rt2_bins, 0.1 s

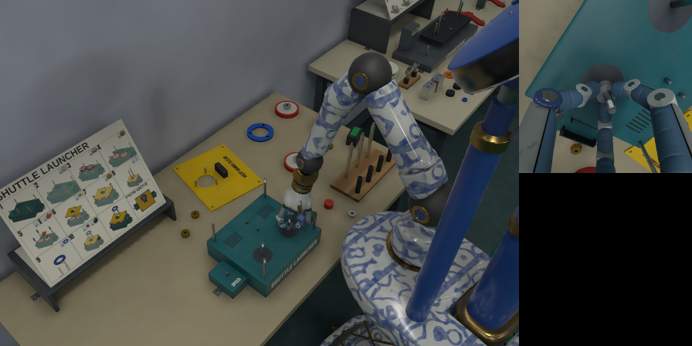R 405 129 844, 5 18 -98, 93 35 11, 17, tips 0 -16 146, 13 8 145, -16 9 146. Base. Camera -306 813 2022, 56 -44 -70, -62 -78 0

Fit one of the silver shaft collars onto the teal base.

0 128 128 127 128 128 128 251 128 128 128 128 128 128 128 128 128 128 128 128
